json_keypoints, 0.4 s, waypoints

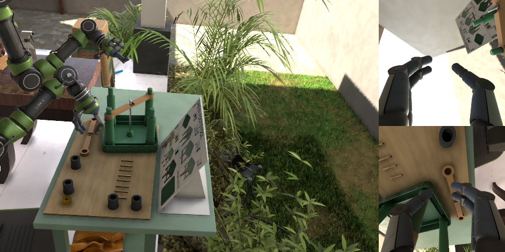R 404 -1 121, 2 2 -100, -94 34 -1, 36, tips 0 -27 145, 12 26 146, -12 26 146. L 540 250 338, 49 -86 14, 47 13 -87, 38, tips 0 28 145, 12 -27 146, -12 -27 146. Base. Camera 512 -1179 950, 20 81 -56, 98 -17 10
{"right": {"points": [401.8, -3.8, 241.3, 430.3, -10.5, 121.7, 377.8, 8.2, 121.1], "thumb": [0.0, -27.2, 145.1], "index": [11.5, 25.8, 146.3], "middle": [-11.5, 25.7, 146.3]}, "left": {"points": [480.9, 352.9, 321.5, 553.8, 253.6, 312.8, 526.3, 246.0, 363.5], "thumb": [0.0, 28.3, 145.3], "index": [11.5, -26.7, 146.3], "middle": [-11.5, -27.2, 146.4]}, "base": [0.0, 0.0, 0.000]}

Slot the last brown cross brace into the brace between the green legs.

{"right": {"points": [386.8, 69.9, 186.5, 414.8, 66.6, 66.5, 359.3, 73.5, 66.5], "thumb": [0.0, -27.2, 145.0], "index": [11.5, 25.9, 146.2], "middle": [-11.5, 25.8, 146.2]}, "left": {"points": [482.3, 353.9, 323.1, 555.0, 254.5, 313.5, 527.5, 246.5, 363.8], "thumb": [0.0, 28.5, 145.0], "index": [11.5, -27.5, 146.3], "middle": [-11.5, -27.1, 146.7]}, "base": [-0.4, -0.5, 0.000]}
